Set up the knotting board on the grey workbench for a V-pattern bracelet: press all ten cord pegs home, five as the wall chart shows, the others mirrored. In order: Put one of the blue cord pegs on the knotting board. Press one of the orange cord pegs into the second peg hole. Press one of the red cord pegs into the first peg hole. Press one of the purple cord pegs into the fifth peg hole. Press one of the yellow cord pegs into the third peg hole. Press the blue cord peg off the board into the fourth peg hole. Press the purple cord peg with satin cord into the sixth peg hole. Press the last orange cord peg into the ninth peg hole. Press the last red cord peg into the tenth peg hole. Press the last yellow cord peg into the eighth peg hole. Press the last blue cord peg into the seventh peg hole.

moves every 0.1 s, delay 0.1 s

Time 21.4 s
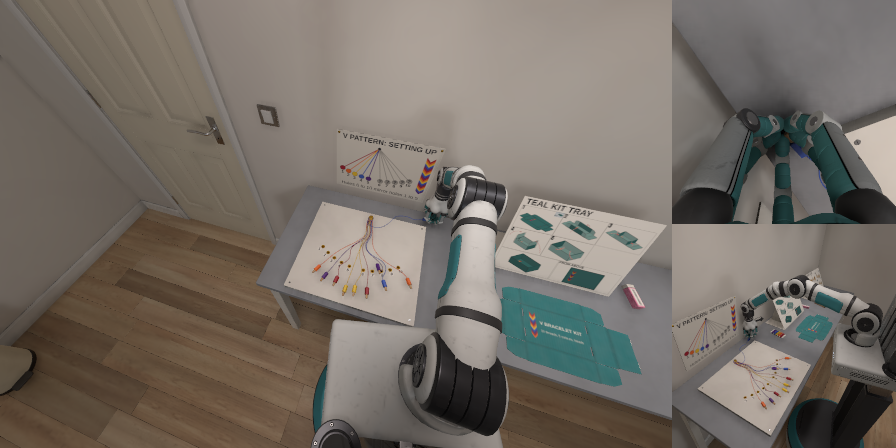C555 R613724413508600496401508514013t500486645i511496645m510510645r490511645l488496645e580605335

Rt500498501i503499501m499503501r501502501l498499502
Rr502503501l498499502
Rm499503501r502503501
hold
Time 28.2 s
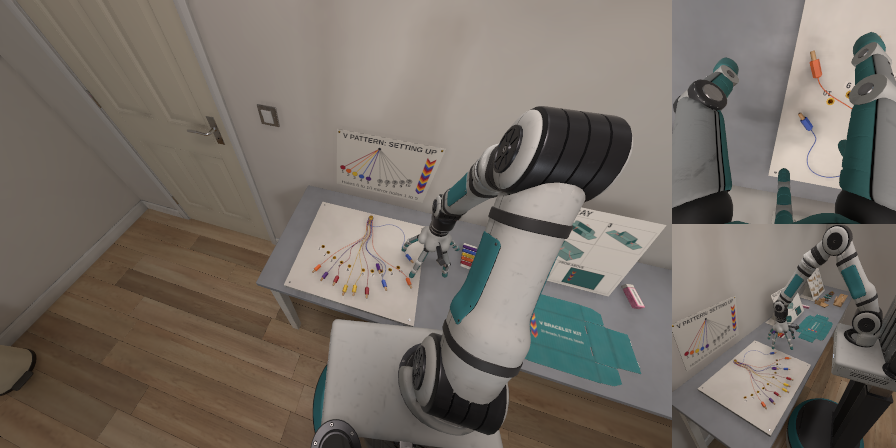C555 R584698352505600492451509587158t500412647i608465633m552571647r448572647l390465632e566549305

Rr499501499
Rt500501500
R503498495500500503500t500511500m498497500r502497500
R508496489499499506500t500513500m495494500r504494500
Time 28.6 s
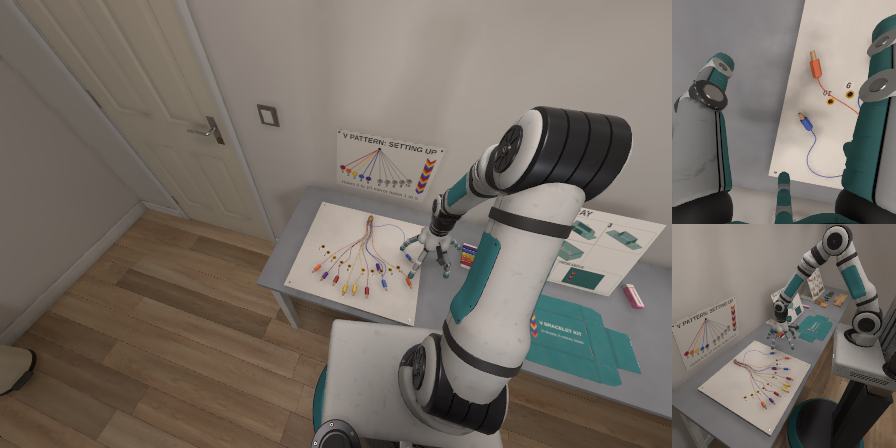C555 R585697352503600492451508587158t500413647i612464629m553572647r448572647l388464629e567549304

R513492482499498511500t500511500m494492500r506492500
R516489478501498515500t500507500m494491500r506491500
R516487480505498517500t500506500m494491500r506492500
R513486484508498517500m494491500r506492500
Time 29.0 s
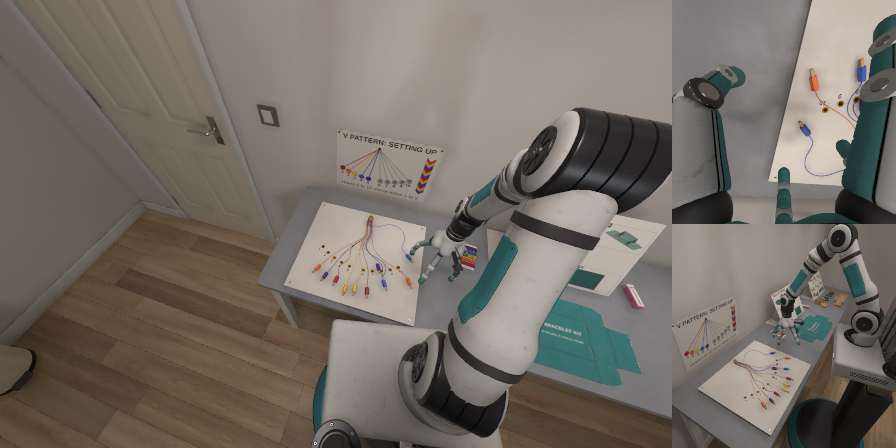C555 R590693344483598494448496585135t500426647i613464629m545562647r455562647l388464629e574547298

R512484489510498515500t500504500m493491500r506492500
R512483493512497513500t500505500m493491500r506492500
R513483496515498511500t500506500m493491500r506491500
R514482499516499509500t500507500m493491500r506491500
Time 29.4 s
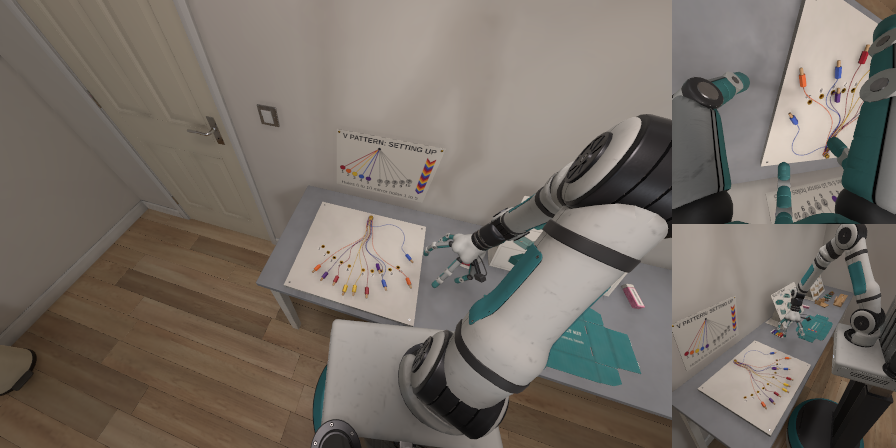C555 R595686342464592511449470580115t500432647i613464629m537551647r462552647l388464629e581545290

R516481500517499506500t500508500m493491500r506491500
R518481501518499504500t500508500m493491500r507491500
R519481502518500503500t500508500m493490500r507491500
R520481502518500501500t500508500m493490500r507491500
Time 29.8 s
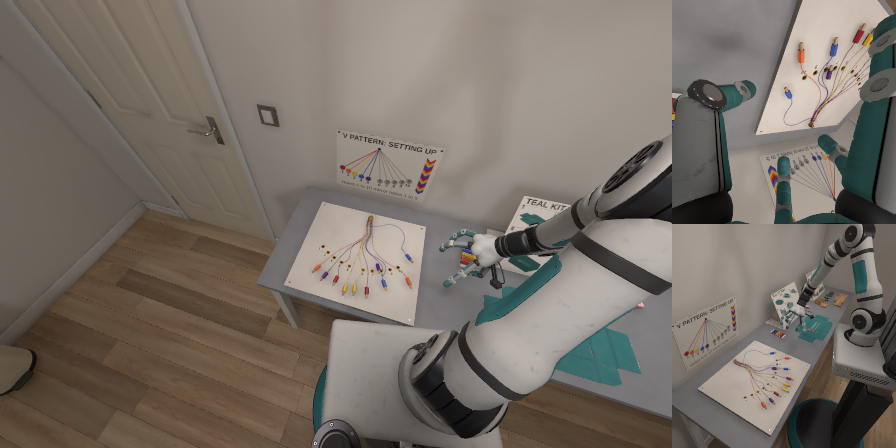C555 R602678343457584534451447569091t500441647i613464629m529540647r470542647l388464629e584543283

R518483502516500499500t500508500m493490500r507490500
R513487501512501499500t500509500m493490500r507490500
R507493500506501499500t500510500m493490500r507490500
R503497499t500511500m493490500r507490500
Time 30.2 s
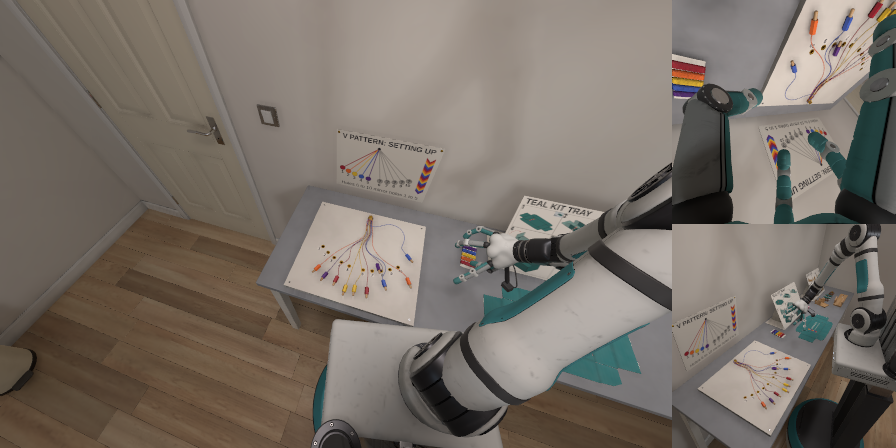C555 R608672345458577549451436559065t500452647i613464629m521529647r478531647l388464629e586542279

Rt500512499m496495499r504495499
Rt500512499m497496499r504495499
Rt500511500r503496500
Rt500506500m500499500r501499500
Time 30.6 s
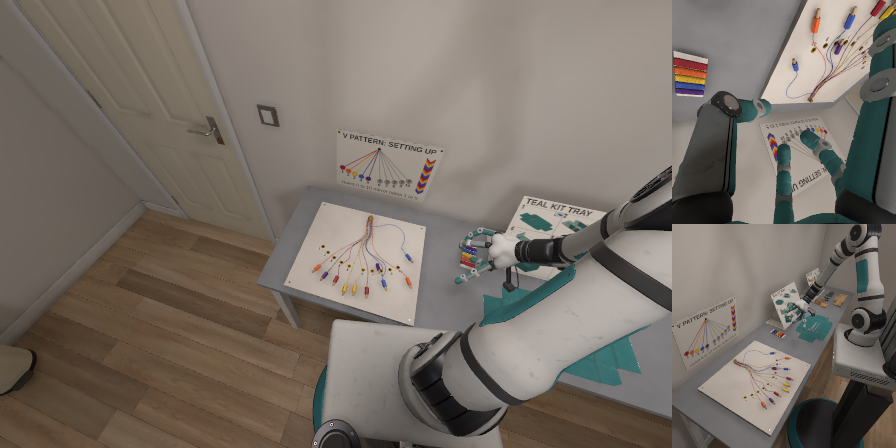C555 R609672344459577549450436559045t500466646i613464629m517523646r483524647l388464629e586542278

R499500499t500502499i498500502m497496499r503496499l501500501
R498500500t500501500i500499500m500499500r501499500l499500500
R498500500t500504500
Rt500503500i500500501m499500500r501499500l501500501
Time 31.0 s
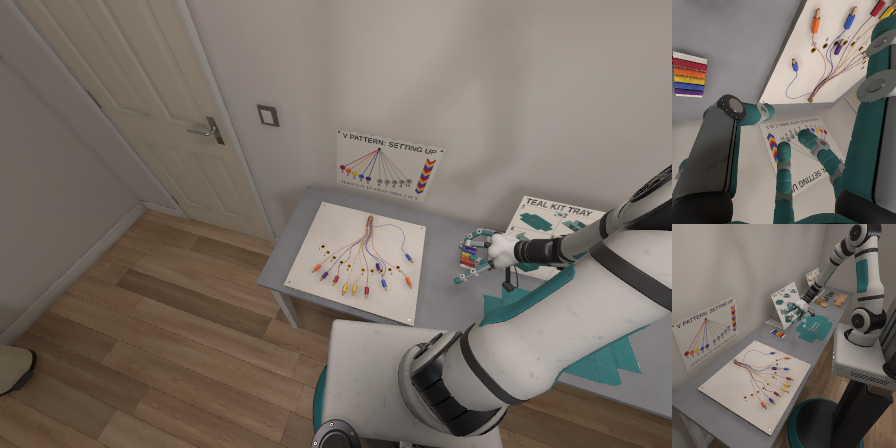C555 R608672345459577549450436559040t500470646i612463629m516521646r484522647l386463628e585542279

Rt500500501i501500500m500501501r500501500l501500501
Rt500501501r500500499
Rt500503499i500501500m499499499r501498499l501500501
Rt500502500i501500499m501500500r499500500l500500499 B498506497
Rr500500501 B494514493
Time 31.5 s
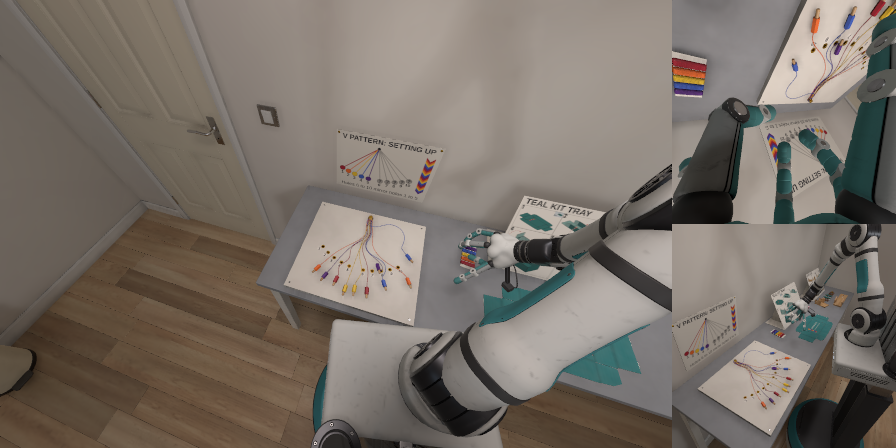C555 R608672345458577549450436559037t500473646i612464629m515521646r485521646l388463630e585542278

R497499498501500500500m501501501 B489524488
R496498498l496499497 B486532483
Rl496499496 B484540479
B481545477
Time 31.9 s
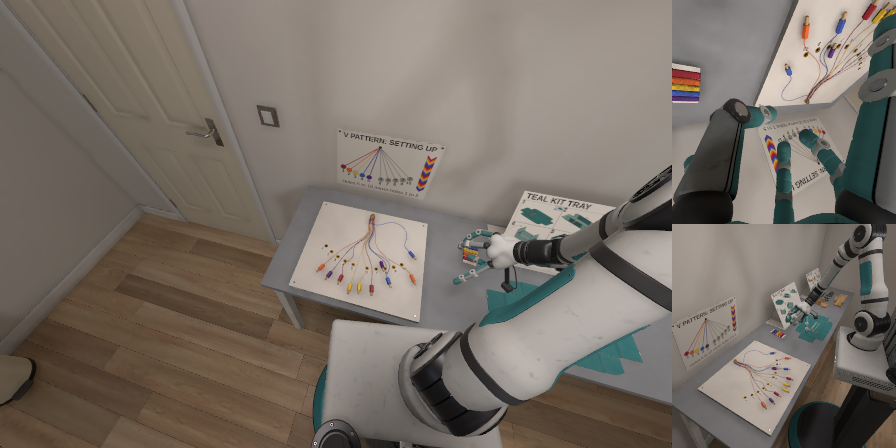C555 R607672344458576549451435558038t500473647i613464629m516522647r484522647l389464631e583542277

Rl499500499 B480549475
B479551474
B479551474
B480549475
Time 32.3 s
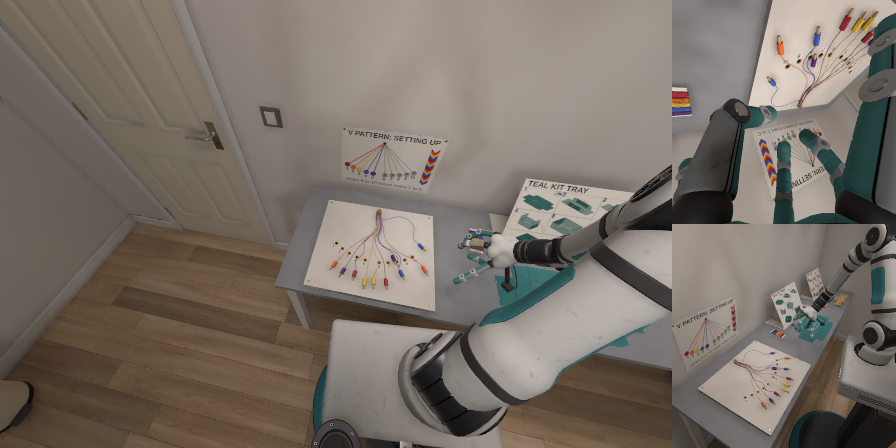C555 R608672345458576549451435558038t500473647i613464629m516522647r484522647l387464629e583542277

B482545476
B483540479
B486533483
B489525487
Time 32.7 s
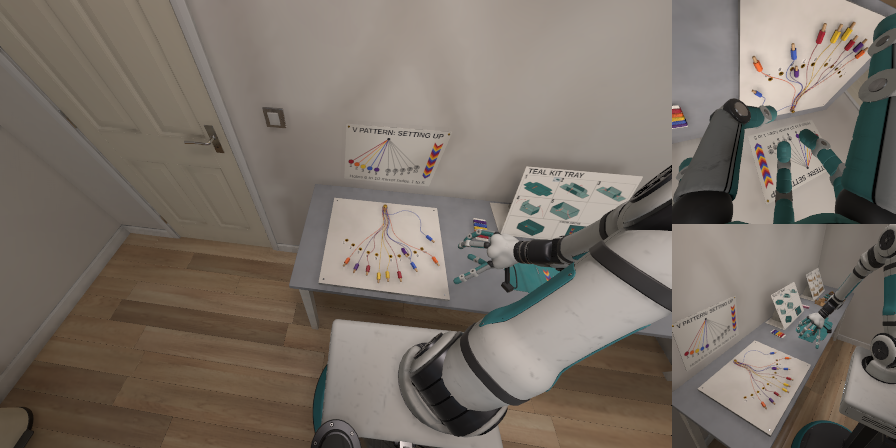C555 R608672345458576549450436558038t500473647i613464629m516522647r484522647l387464629e585542278

R502500500 B493515492
B497506497
hold
hold
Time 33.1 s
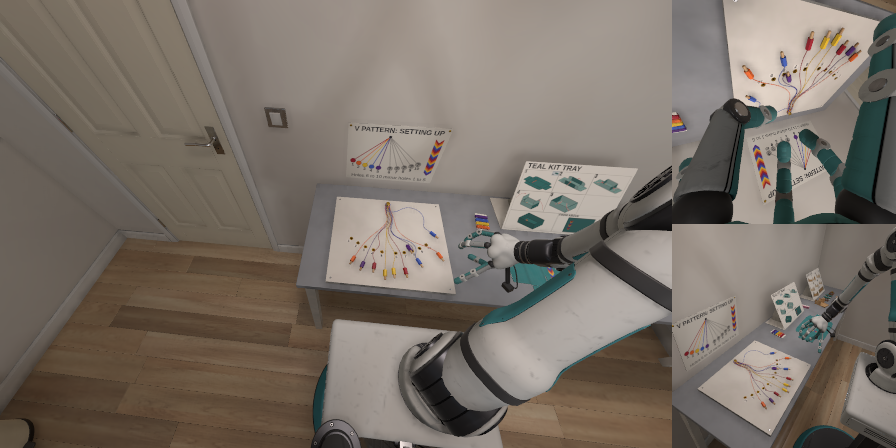C555 R609672345458576549451436558038t500473647i613464629m516522647r484522647l387464629e587542279

hold
hold
R489505504494502503500
R479511509487505506500
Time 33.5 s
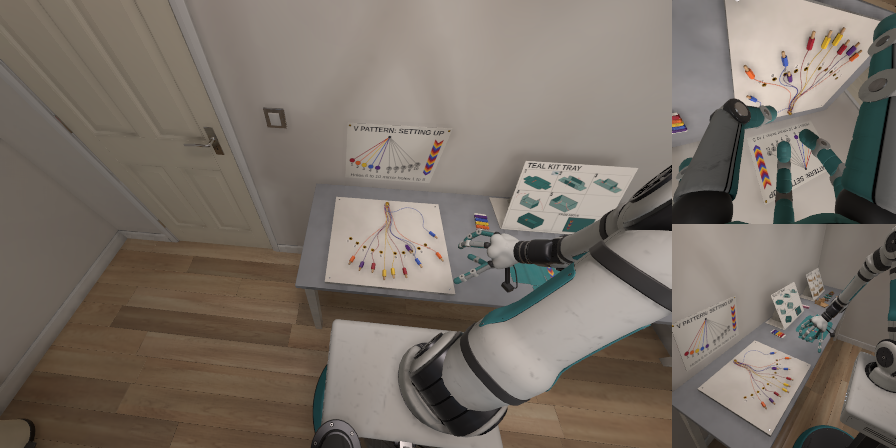C555 R607673345457577547453437561038t500473647i613463629m516522647r484522647l387464629e585542280

R469516514482507507500
R462519516478509507500
R458521516476511506500
R458521515475513503500
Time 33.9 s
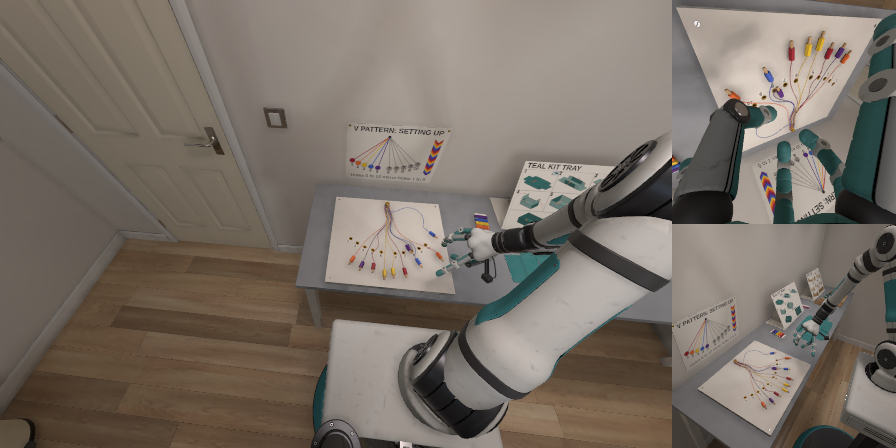C555 R593680351454584530466452581038t500473647i613463629m516522647r484522647l387464629e582545290

R456521514476514500500
R455521513477514498500
R455521512479515495500
R454520511481516493500
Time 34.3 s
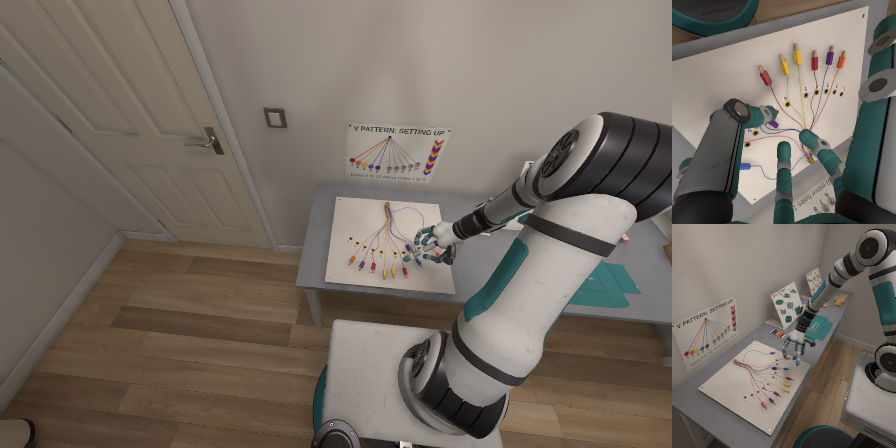C555 R574691356459591507484485598038t500473647i613463629m516522647r484522647l387464629e573549303

R453519509483517491500
R453519509485517490500
R453519507488518489500
R452518506491518489500
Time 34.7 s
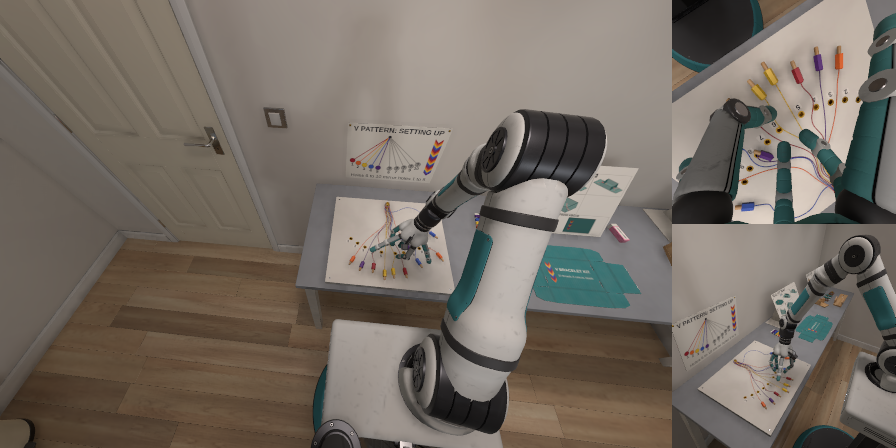C555 R554700360472596492509511599038t500473647i613463629m516522647r484522647l387464629e560554312

R452516505494517489500
R452515503496516489500
R451515501498516489500
R453514499500516491500
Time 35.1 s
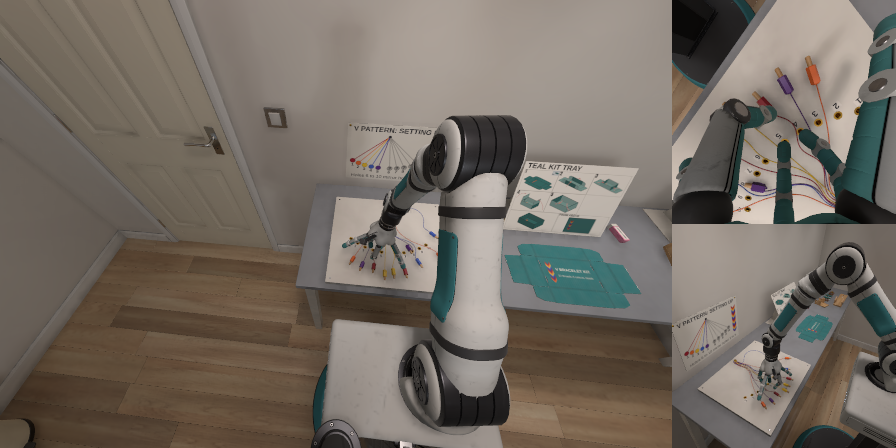C555 R533707362487598488536516592038t500473647i613463629m516522647r484522647l387464629e543559317

R463511498501513494500
R475507498502509496500
R488503498
hold
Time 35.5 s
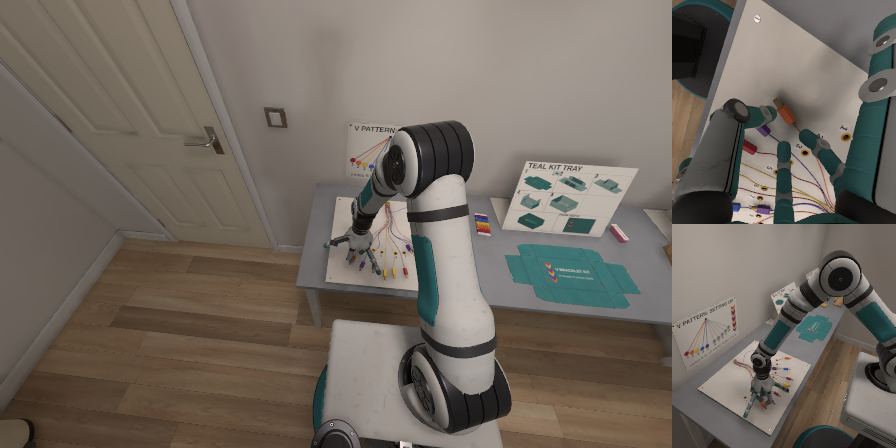C555 R519712362495599491552510585038t500473647i613463629m516522647r484522647l387464629e535561318

hold
R501498500500500500500
hold
hold
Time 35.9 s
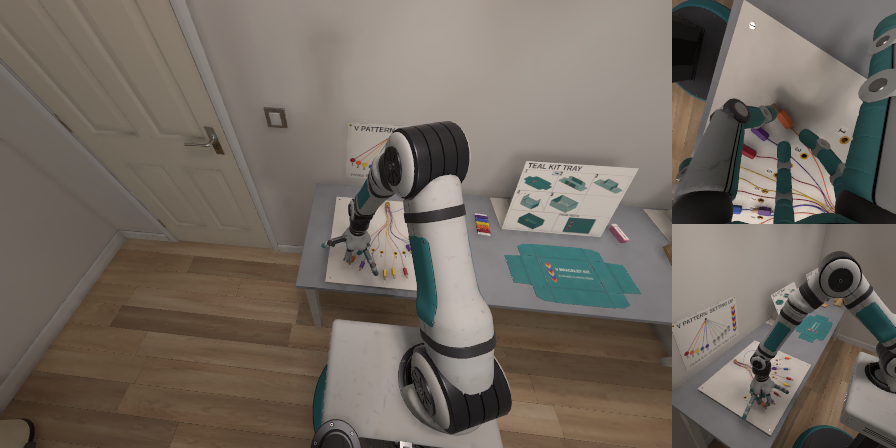C555 R518712362495599491552510585038t500473647i613463629m516522647r484522647l387464629e534561318

hold
hold
R502499499
R503499499
hold
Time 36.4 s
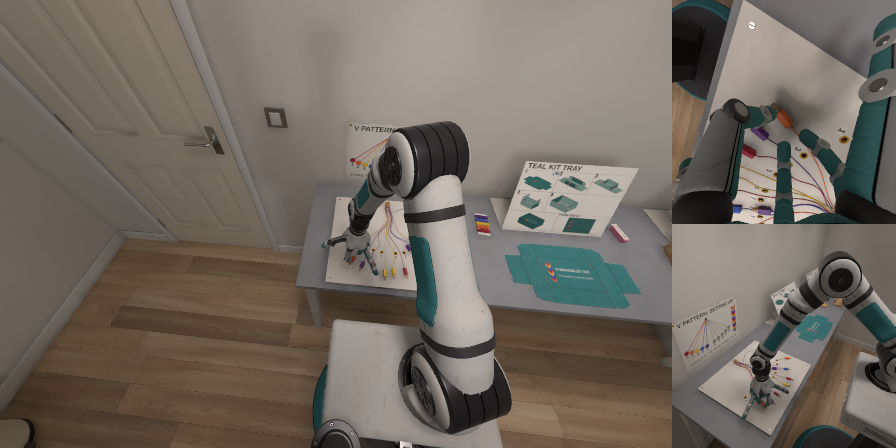C555 R519712362495599491552510585038t500473647i613463629m516522647r484522647l387464629e535561318

hold
hold
R501506497
R501512496
R500513497
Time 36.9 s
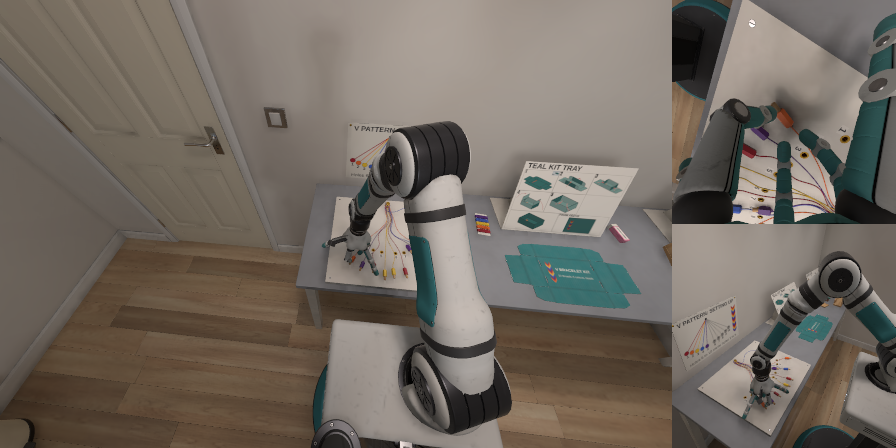C555 R519714362495599491552510585038t500473647i613463629m516522647r484522647l387464629e534563319

R500511498
R501508499
R501505499t500503500m498498500r501498500
R500502498t500506500m497495500r503495500
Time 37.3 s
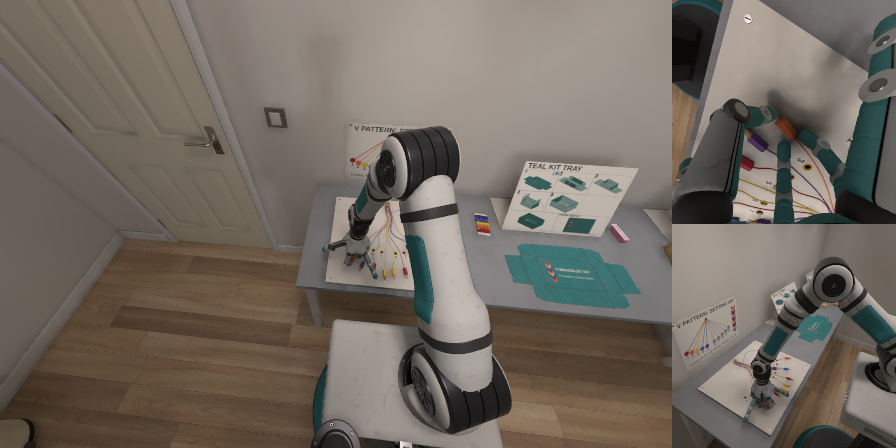C555 R519719361495599491552510585038t500473647i613463629m516522647r484522647l387464629e534566321

R500500497m497495500
R500500497t500506500m497495500r504495500
R500500497t500503498i499500501m498498498r502498498l501500501
R499500497t500504497i495502504m497497497r503497497l506501505
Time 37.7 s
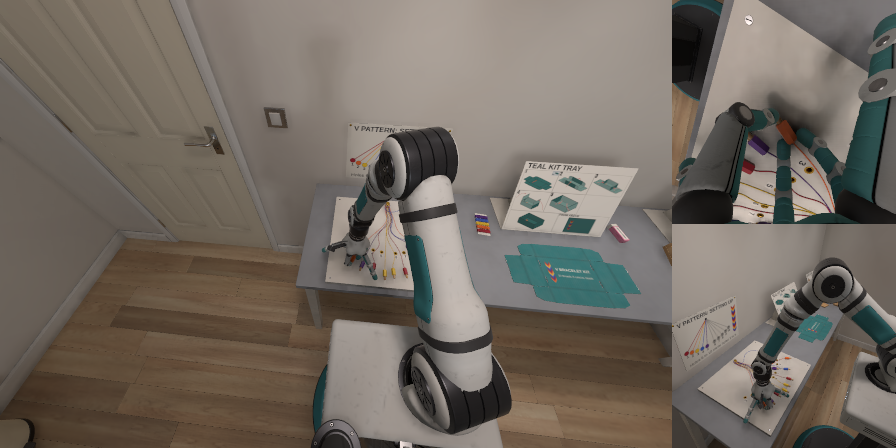C555 R518719361495599491552510585028t500478647i613463629m514518648r487517648l387464629e534566321

Ri494502505
R502499501t500505499i494502505m497497499r503497499l506502505
R505498505i495502504l506502505
R508498510i495502504l506502505
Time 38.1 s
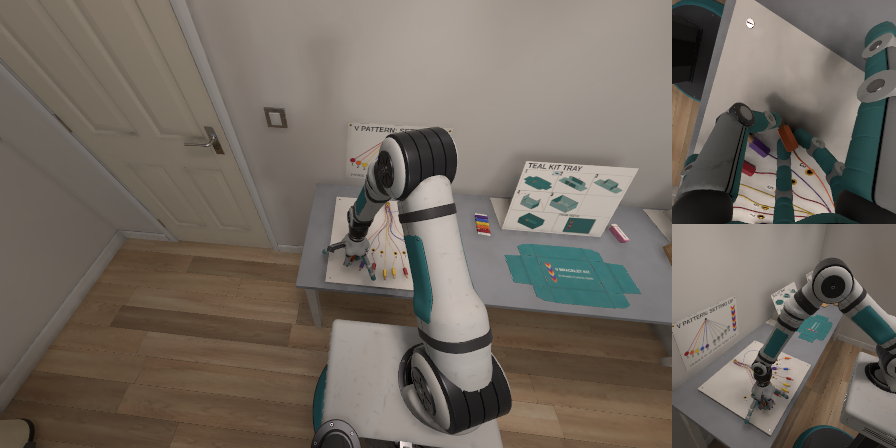C555 R519719361495599491552510585020t500482645i607465634m511515645r489514645l393465634e534566321

R509498511499500501500t500501500r501499500l504501503
R506496508494500504500t500499500i501500499m500501500r499500500l499500499
R504494504489500506500t500498500i503499498m501501500r499501500l496499497
R502493502487500508500t500498500i504498497r498502500l495498496
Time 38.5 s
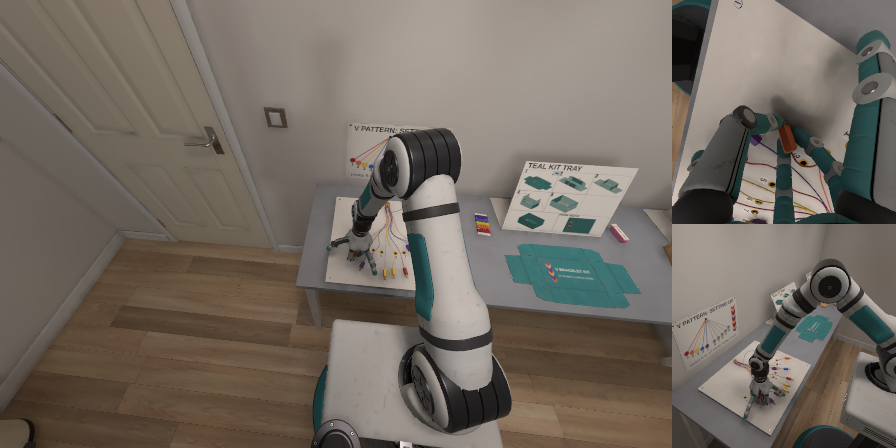C555 R521718365491598485551517584018t500483645i604467636m510514645r490513645l397466637e538569324

R502493501487500509500t500497501i505498496m502502501r498503501l494498495
R502493501487500509500t500497501i505498496m502502501r498503501l495498495
R502493501486500508500t500499501i505498495m501501501r500501501l495498495
R502495501486500508500t500504501m498497501r502497501l496499497
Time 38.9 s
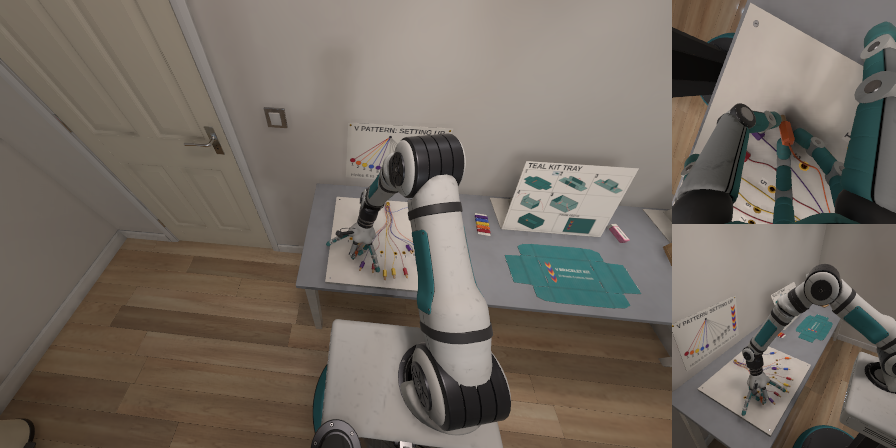C555 R521715365479592466548540578024t500480646i610464631m512516646r488516646l390464632e542575329

R503497502487500508500t500508501m495494501r505494501
R503499503492500505500t500504500m497497500r503496500
R503501502t500505500m496496500r503495500
R502502501t500502499m498498499r501498499
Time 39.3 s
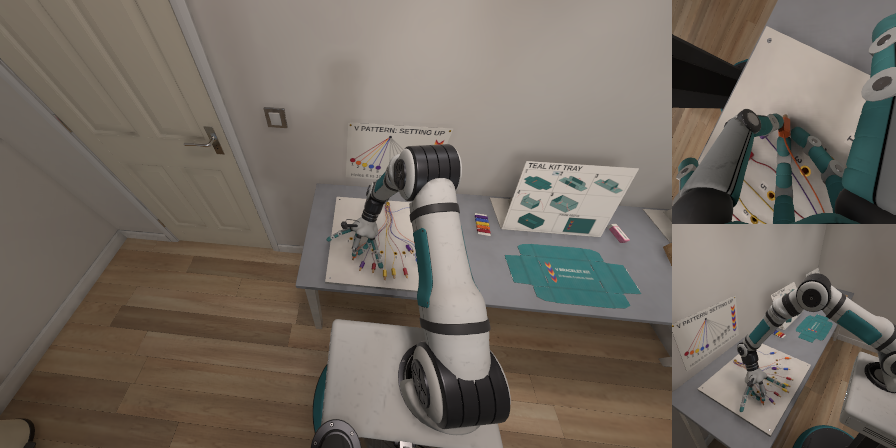C555 R522714366472583453543555571014t500486647i612463629m509512647r491512647l387463629e545582333

Rt500505498i499501502m497496498r503496498l503501503
R501500500i497501503r503497497l505502505
Rt500506497i495502505m497496497r504496497l506502506
Ri494502505m497496498l506502505
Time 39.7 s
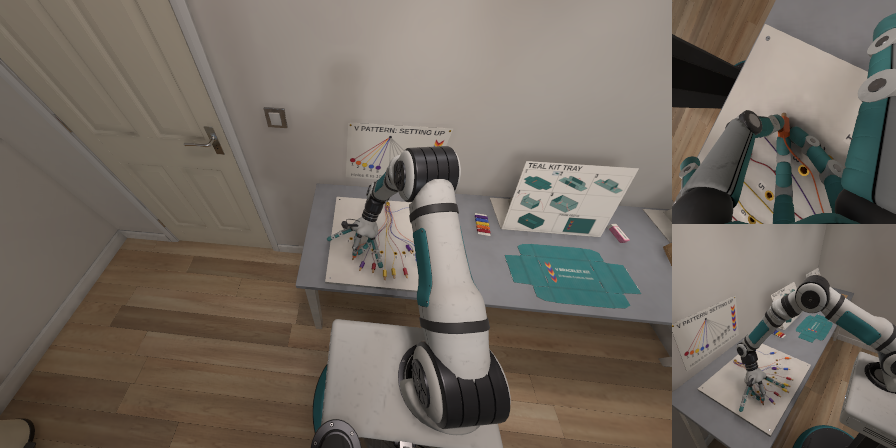C555 R522715367472583453543555571012t500487647i611464631m508511647r491511647l390464632e545582333

Ri494502505
Ri494502505
Rt500505498i494502505
Ri494502504
